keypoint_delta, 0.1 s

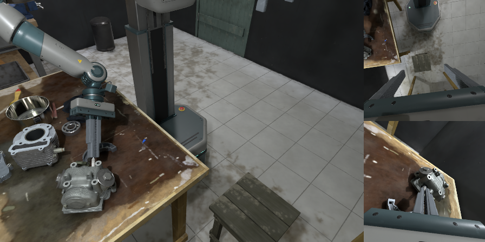R -270 561 475, 7 61 -79, -66 -57 -49, 4. L 257 178 688, 0 100 0, 76 0 65, 128. Camera 633, 0 67 75, 100 -1 0

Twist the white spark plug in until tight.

R500500500502493494498508505 L500500500500501499500500499
